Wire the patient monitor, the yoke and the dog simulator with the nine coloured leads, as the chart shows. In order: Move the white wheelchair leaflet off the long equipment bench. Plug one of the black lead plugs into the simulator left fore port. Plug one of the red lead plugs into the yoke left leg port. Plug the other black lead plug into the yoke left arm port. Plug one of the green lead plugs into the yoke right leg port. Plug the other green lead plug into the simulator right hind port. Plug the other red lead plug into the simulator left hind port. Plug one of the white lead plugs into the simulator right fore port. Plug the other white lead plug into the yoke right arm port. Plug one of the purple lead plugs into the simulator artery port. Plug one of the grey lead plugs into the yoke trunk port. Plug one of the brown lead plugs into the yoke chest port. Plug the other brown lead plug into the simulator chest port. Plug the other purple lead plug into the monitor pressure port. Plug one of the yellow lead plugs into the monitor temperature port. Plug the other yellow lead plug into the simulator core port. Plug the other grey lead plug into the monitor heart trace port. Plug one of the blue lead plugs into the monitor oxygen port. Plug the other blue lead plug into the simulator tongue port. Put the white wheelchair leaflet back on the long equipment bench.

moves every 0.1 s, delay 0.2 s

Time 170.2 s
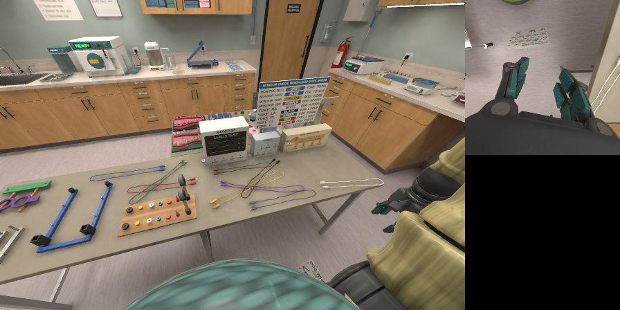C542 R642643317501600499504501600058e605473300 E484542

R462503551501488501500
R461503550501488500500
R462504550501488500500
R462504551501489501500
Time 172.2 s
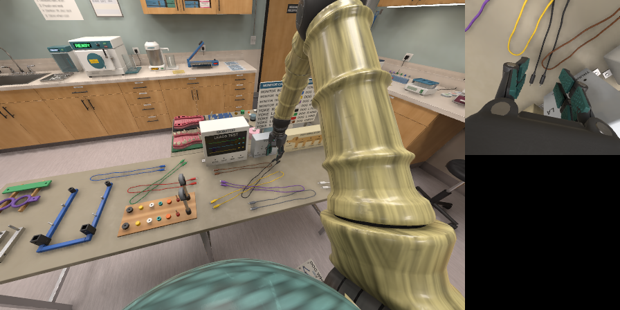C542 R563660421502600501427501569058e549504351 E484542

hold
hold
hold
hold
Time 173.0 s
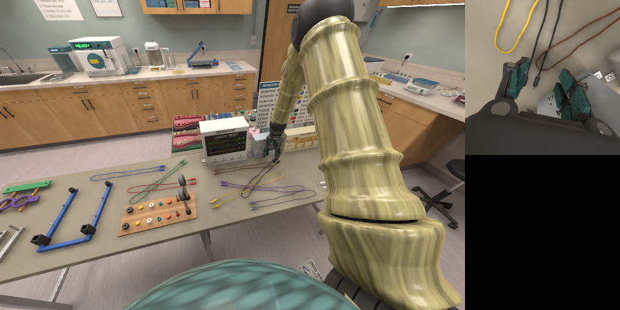C542 R563663421501600502427500569058e550506353 E484542

hold
R500500500
hold
R502505504500502500477
R505513512499505501500
R506519514498505502500
R504519508
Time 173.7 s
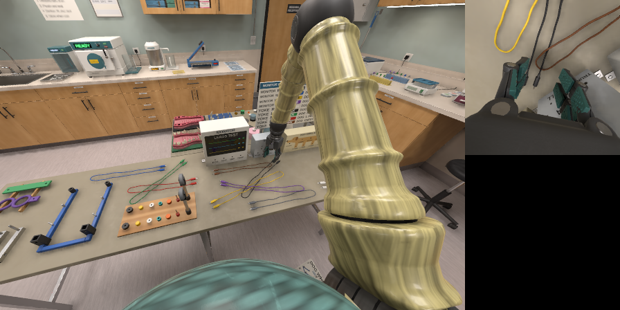C542 R564665423501600502429500570053e551510355 E484542

R501515502
R499513499
R499512499
R500510500
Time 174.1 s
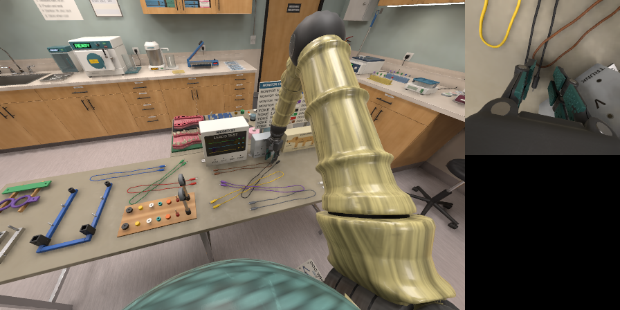C542 R565673426500600500431500573035e552516359 E484542

R500506500
R500504499
R500505499
R500506499
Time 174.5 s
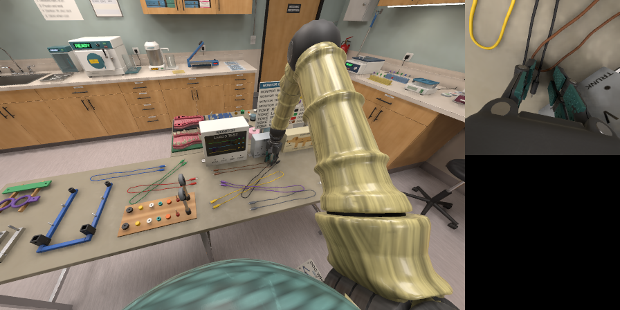C542 R565676426500600500431500573035e553518360 E484542

hold
R499506500
hold
hold
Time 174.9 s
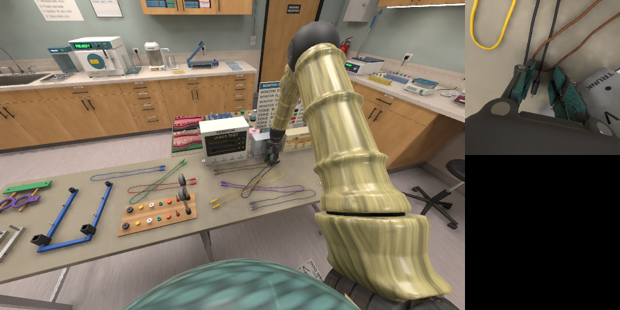C542 R566676426500600499431500573035e553519361 E484542

hold
R499503498
R498500497
R498501497
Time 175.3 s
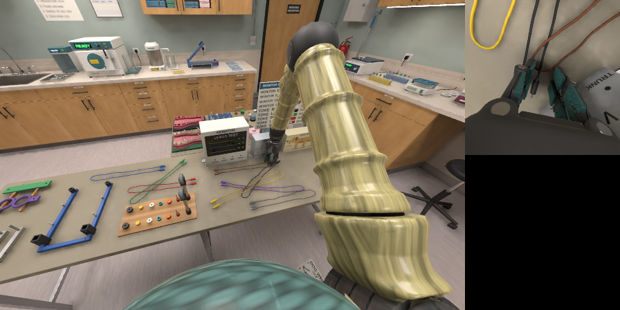C542 R566676426500600499431501572035e552519360 E484542

R499503498501501500490
R502503496500501500490
R504503494500500500490
R503503496501500500490
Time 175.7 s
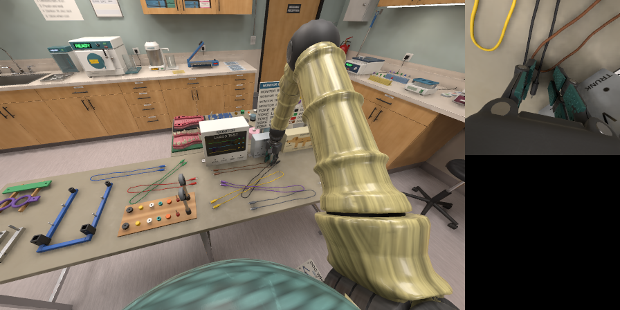C542 R566676425500600500432500573025e552518360 E484542

R502503497500500500490
R500503499500500500492
R500503499500500500492
R500503499501500500494
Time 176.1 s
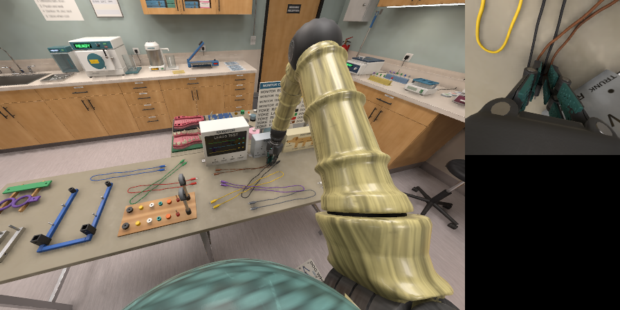C542 R566676424500600500431500573013e553518360 E484542

R500503500501500500494
R499503500500500500494
hold
hold
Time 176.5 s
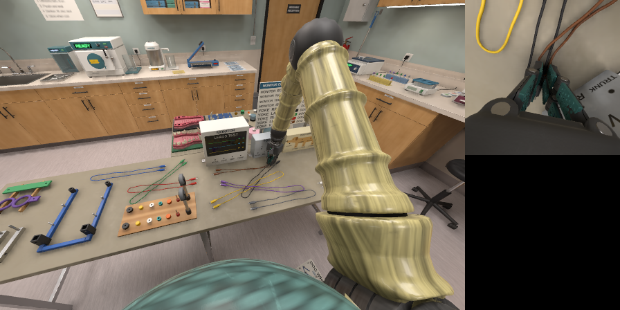C542 R567676424500600500431500573012e554518360 E484542

R500498500
R500491500
R500475499
R504462499500498500500
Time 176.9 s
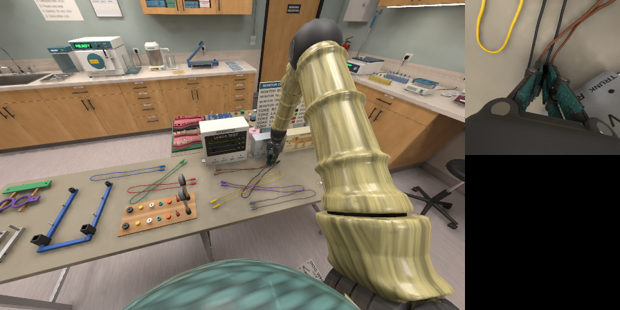C542 R566676424500600500431500573012e553516359 E484542

R523463500500490500500
R545473501500480500500
R559486502499475500500
R563493502500474500500
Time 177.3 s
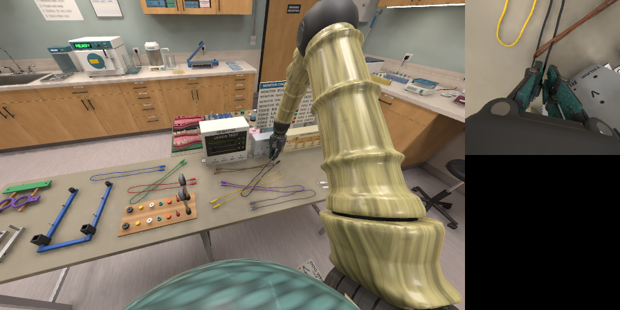C542 R574661424500600501424500565012e563507353 E484542

R562495501500473500500
R561494501500473499500
R562495501500473499500
R563496502500473500500
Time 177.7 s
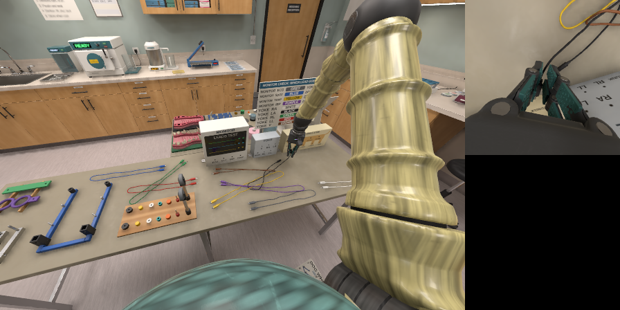C542 R600658424499600500405499530012e588508348 E484542

R563498502500473500500
R559501505501474499500
R539512513501481499500
R517522519500490499500
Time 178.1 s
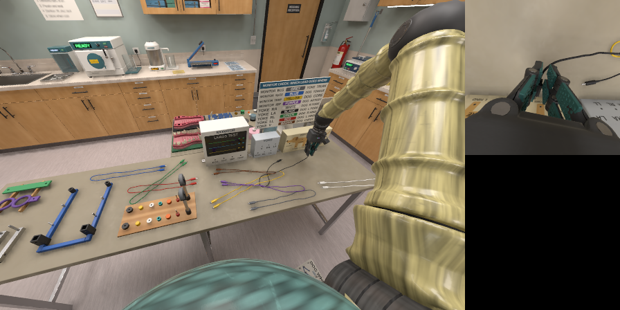C542 R628657425499600499401499489012e612515342 E484542

R503524518500496499500
R497518514
R497508506
R498501501
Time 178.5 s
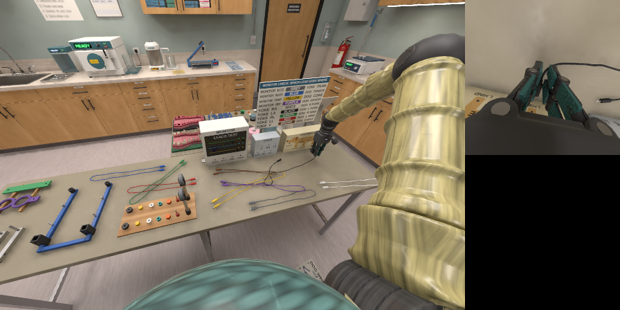C542 R636666432500600499403499475012e614526346 E484542

R497499500
hold
hold
hold
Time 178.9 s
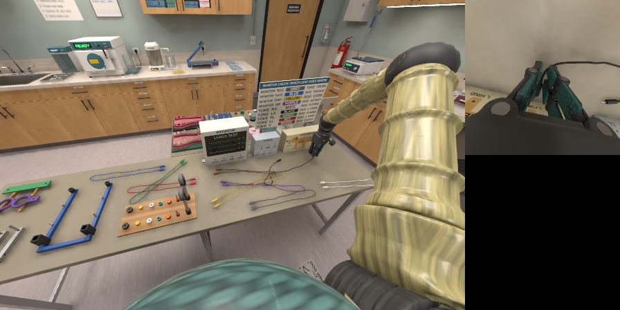C542 R635667434500600500403500475012e615527348 E484542

hold
R498498500
hold
hold
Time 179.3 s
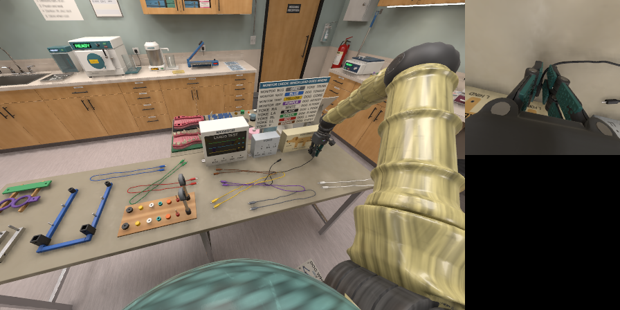C542 R635667434500600500403500475012e615527348 E484542

R499499499
hold
R497498505
R493497515
R491498520500501500500
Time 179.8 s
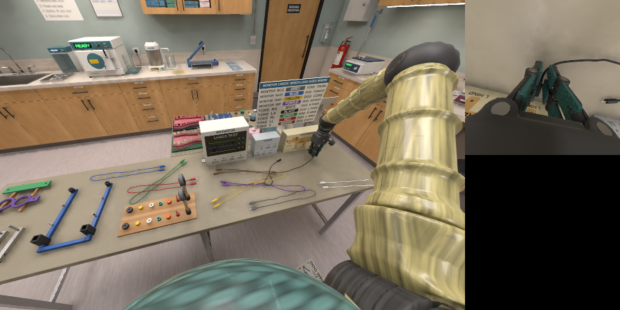C542 R635667434500600500403500475012e614528348 E484542

R493499517
R496499511
R497499507
R498499506
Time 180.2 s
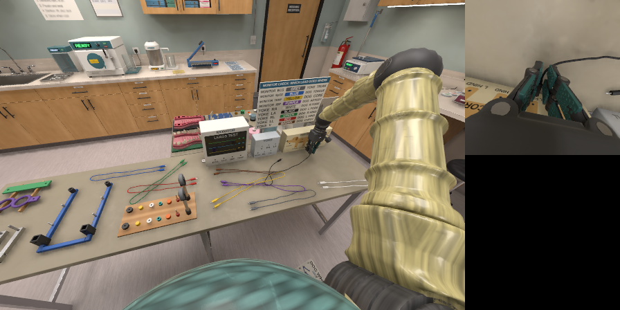C542 R632667441500600499403499476012e611531352 E484542

R498499505
R499499504
R499499503
R499499503
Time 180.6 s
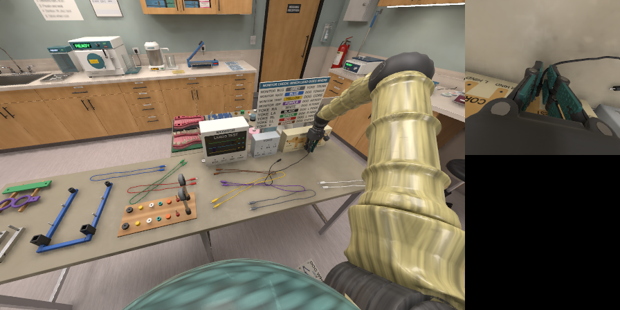C542 R631667444499600500403499476012e610533353 E484542

hold
hold
hold
hold
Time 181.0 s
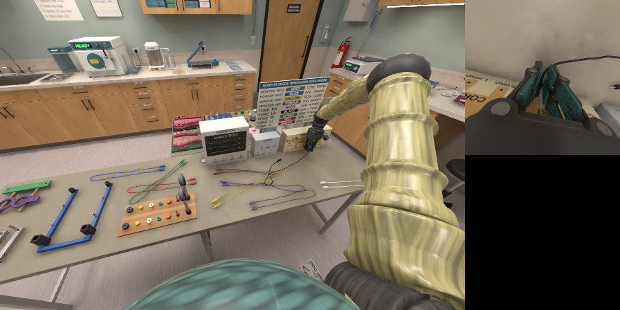C542 R631667445499600499403499476012e610534353 E484542

R499499502
R498499505501500499500
R497499506
R497499507501500500500
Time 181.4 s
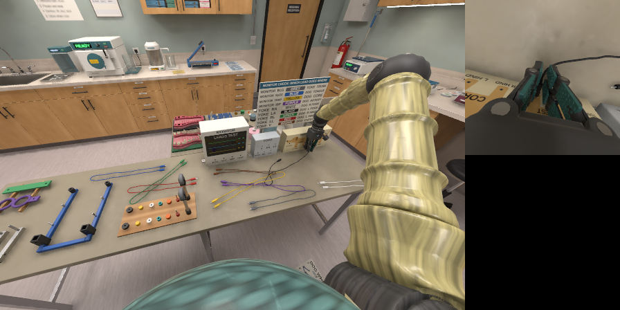C542 R631667445499600499403499476012e609534354 E484542

R498499508
R498499508
hold
R498499506
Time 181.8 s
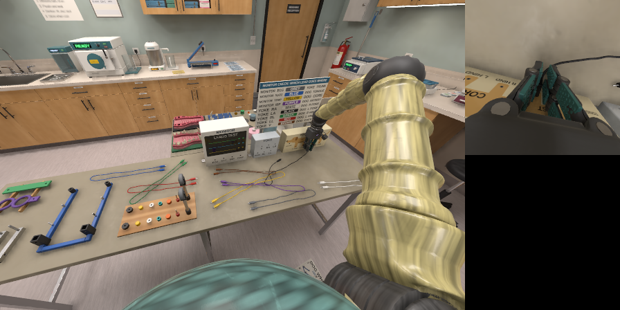C542 R630667447500600499403499475012e609535355 E484542

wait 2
R498499508503500500500
R497499510
R497499511
R497499510
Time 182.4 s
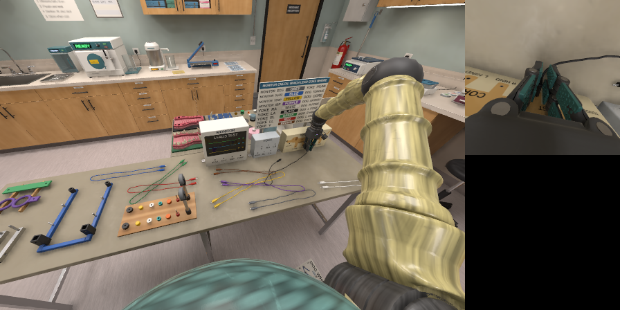C542 R630667448500600499403500476012e608536356 E484542

R499499504
R500499499502500500500
R500499498501500500500
R499499499500500500511
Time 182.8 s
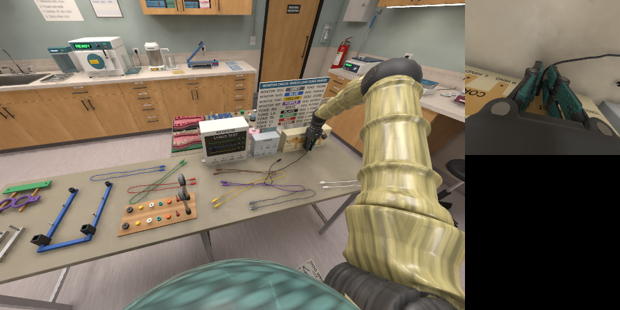C542 R630667447500600500403500476012e609535355 E484542

R499498499
R500499499
hold
R500499499
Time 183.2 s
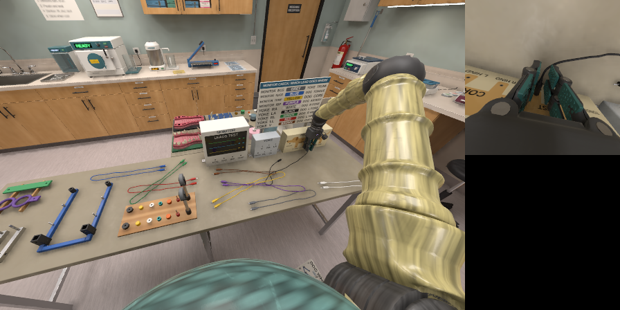C542 R631667447500600500403500476023e609535354 E484542

hold
hold
R499499500
hold
R498498500
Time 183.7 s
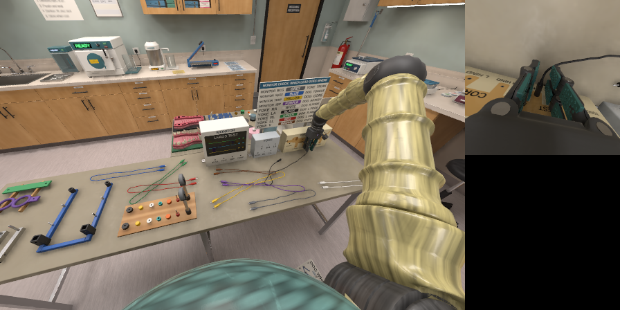C542 R631667447500600500403500476023e609535354 E484542

R498494499
R499487496
R502476489
R502468480
R490465472
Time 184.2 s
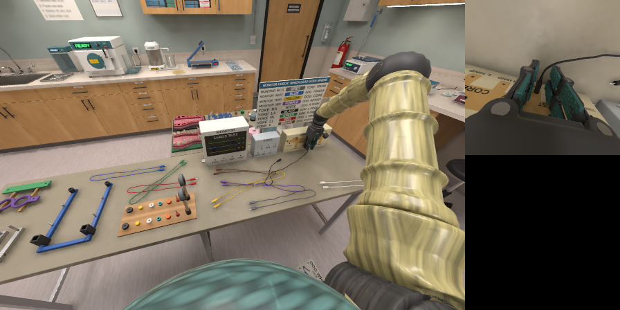C542 R631661445500600500403500476023e609529351 E484542

R474468468
R457480474e483463486
R444493480
R440499483
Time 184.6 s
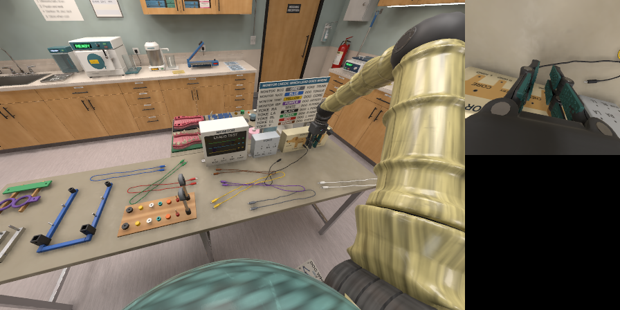C542 R621649433500600501403500476023e606512344 E484542

R440500484
R440499484
R439499484
R438499484
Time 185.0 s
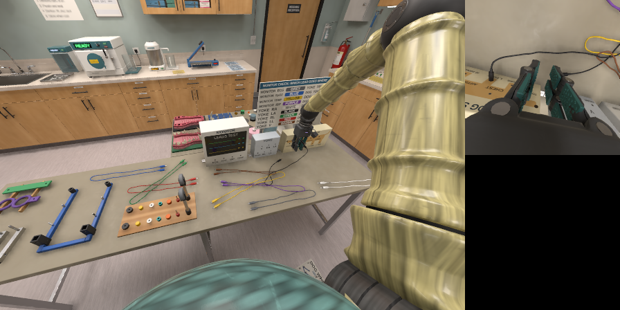C542 R595649426500600500403500476023e591503344 E484542

R438499485
R439499484
R440499484
R440499484
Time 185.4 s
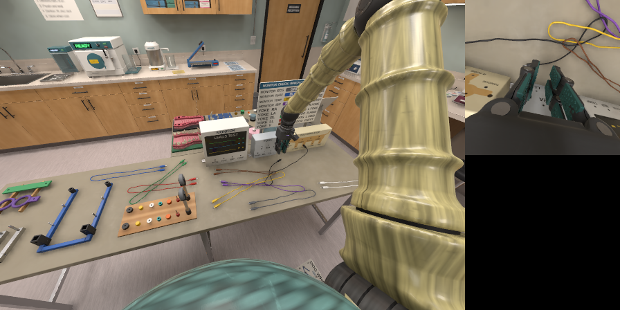C542 R568649420500600500403500476023e573497344 E484542

R440500484
R440500484
R440499484
R440499484
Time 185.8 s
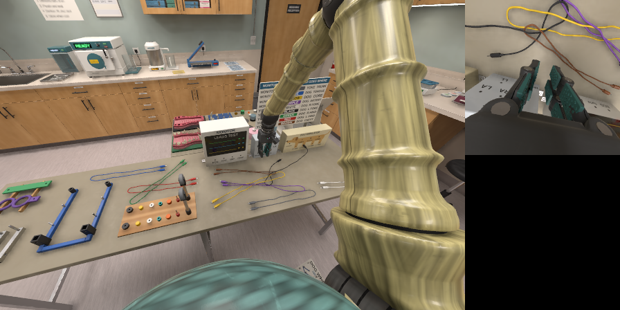C542 R542649413500600500403500476023e555494343 E484542

R440499484
R440500484
R440500485
R440500485
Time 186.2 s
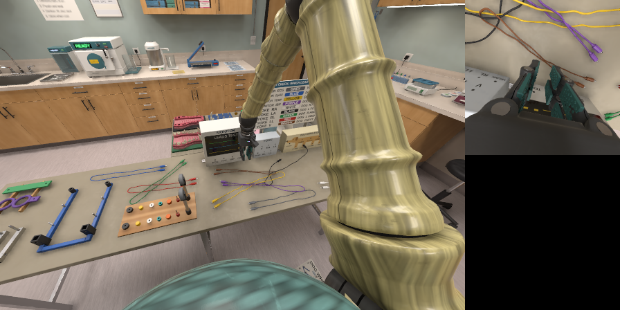C542 R516649406501600500403500476023e536493340 E484542

R440499484
R440500484e465503489
R441500484
R441500484500503501500
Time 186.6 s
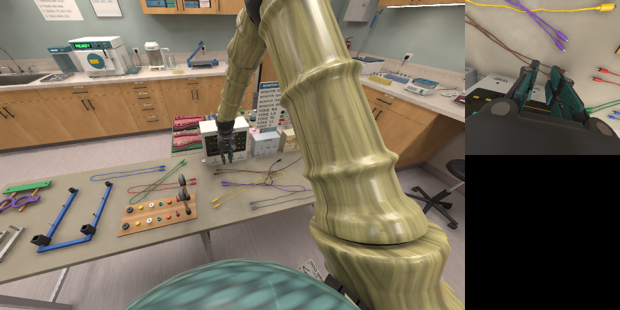C542 R489649400501600500403500476023e518493336 E484542

R441500484500507501535
R446502483500515500500
R453503484501523500500e462507482
R463504486501527501500e478506490
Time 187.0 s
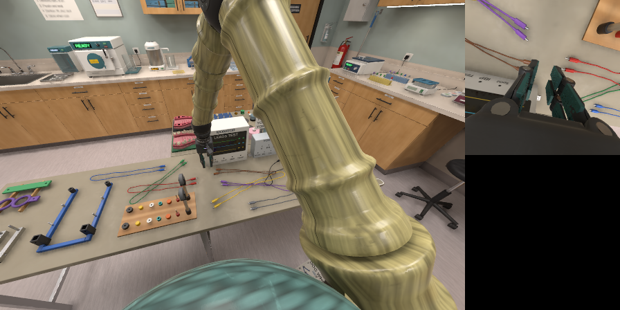C542 R464649393501600500401501488046e499496328 E484542

R474504489501529501500e490504497
R482504491500529501500e497503501
R485504491500529501500e499503502
R487504492500529500500e500503503
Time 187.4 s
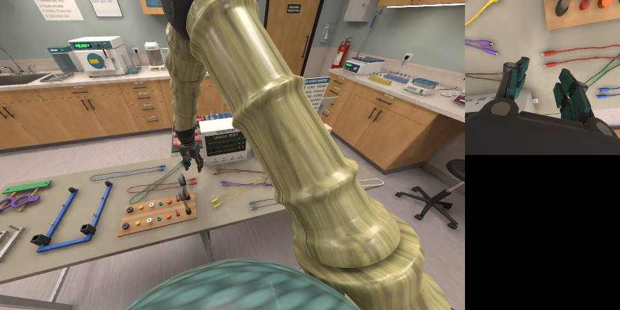C542 R451651388500600501405500530058e492498325 E484542

R489504493501529500500e500503503
R490504493501529500500e500503504
R490505492500529500500e500504504
R490506493500529500500e500505505
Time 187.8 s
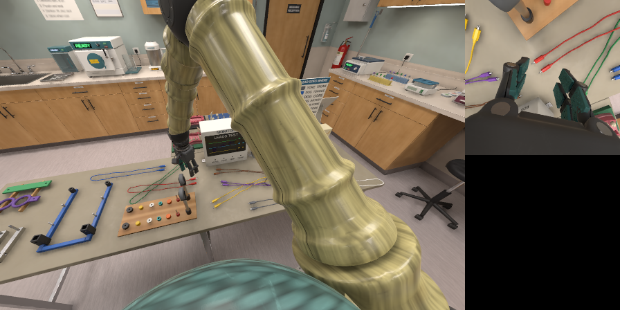C542 R446653384501600501427500568058e492500326 E484542

R490508493500528500500e499507505
R490512494500527500500e496509506
R491517494500525500500e494512507
R495520496501515500500e498514511
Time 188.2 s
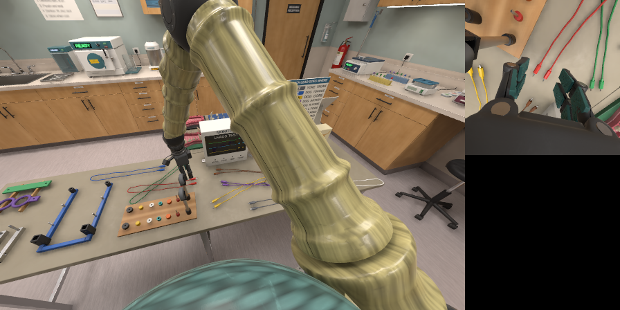C542 R442657381502600501461500592058e491503329 E484542

R498521498500505500500e502515514
R500513500500501500500e503510510
hold
hold
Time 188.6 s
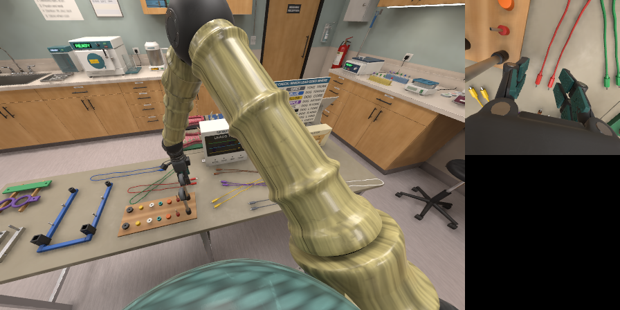C542 R440665380503600500475500597058e490508333 E484542

hold
hold
hold
R501500500
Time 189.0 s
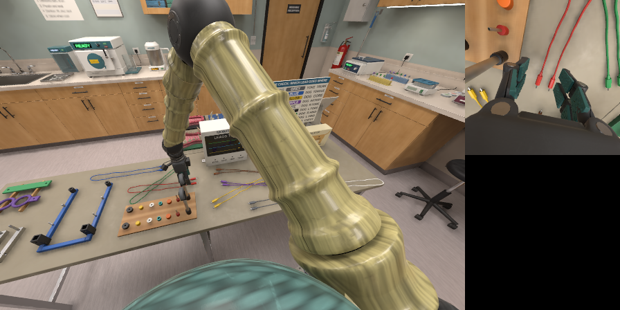C542 R440665380503600501475500597058e490508333 E484542

R501500501
hold
hold
hold
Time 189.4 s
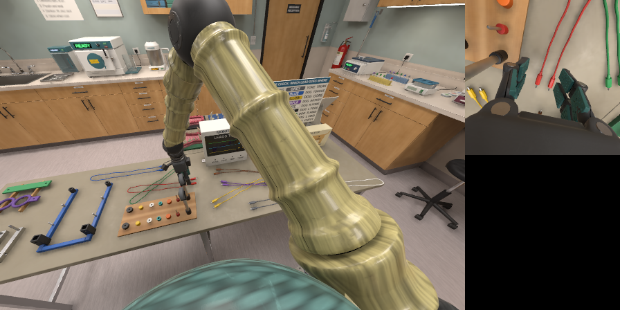C542 R441665381503600501475500597058e491508334 E484542

hold
R502506500500500500463
R503513501500501500500
R503516501
R503515501
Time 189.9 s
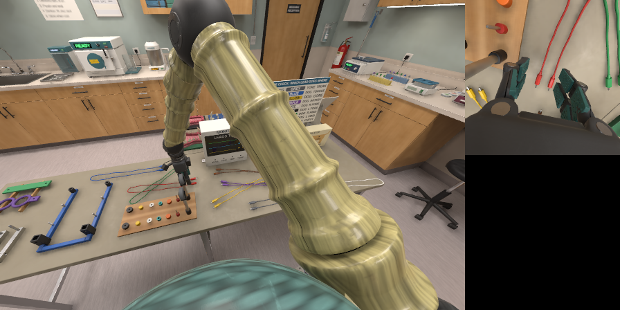C542 R441667381503600501475500597044e490510335 E484542

R502514500
R501514499
R500513499
R500510500
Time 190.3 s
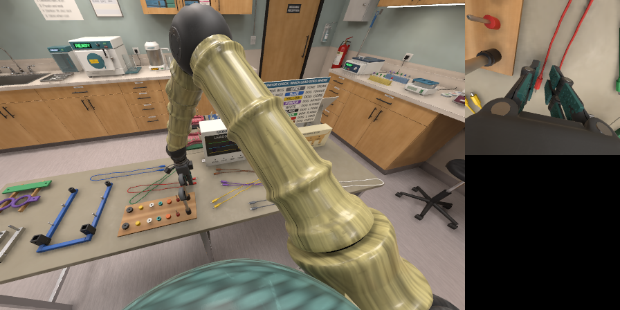C542 R442673381503600501476500597021e488515336 E484542

R500506500
R500505500
hold
R500504500500500500479
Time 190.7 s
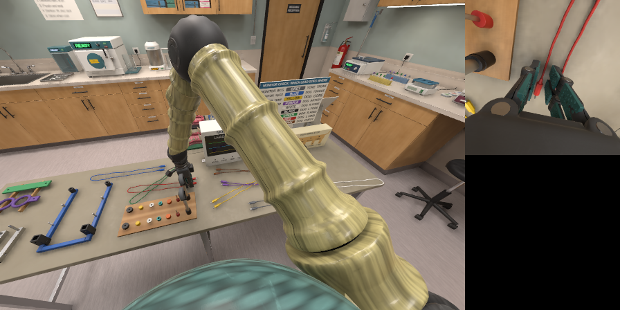C542 R442677381503600501475500597021e487517337 E484542

hold
hold
R500503500
hold
